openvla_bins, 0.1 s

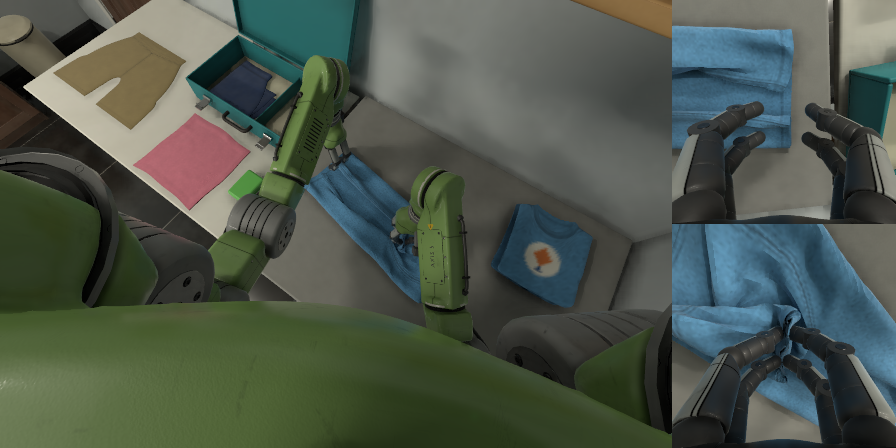R 185 29 733, 0 35 94, -100 -8 3, 0, tips 18 -6 148, 18 10 147, -18 5 148, -18 -11 148. L -19 -193 768, 0 35 94, -67 -70 26, 43, tips 18 29 147, 18 -29 147, -18 -29 147, -18 29 146. Base. Camera 1508, 0 -35 -94

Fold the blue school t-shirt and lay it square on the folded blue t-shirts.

128 128 127 130 131 125 0 128 128 128 128 128 128 128 128 128 128 128 128 128 128 128 128 128 128 86 128 128 128 128 128 128 128 128 128 128 128 128 128 128 128
